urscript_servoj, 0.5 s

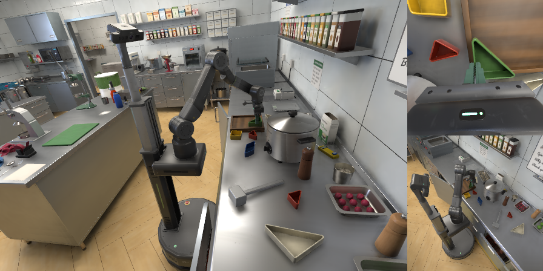R joints -41 48 75 0 57 -138, 525 323 79, 0 0 -100, 2 100 0, 3. Torso joints 537. Base. Camera 398 -993 715, -18 86 -48, 98 14 -11
servoj([-0.7223, 0.8375, 1.3124, -0.0014, 0.9903, -2.4026])
rq_move(248)
set_torso([0.537])
set_base([0.000, 0.000, 0.0000])

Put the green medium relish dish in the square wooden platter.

servoj([-0.7197, 0.8570, 1.3182, -0.0004, 0.9635, -2.4060])
rq_move(255)
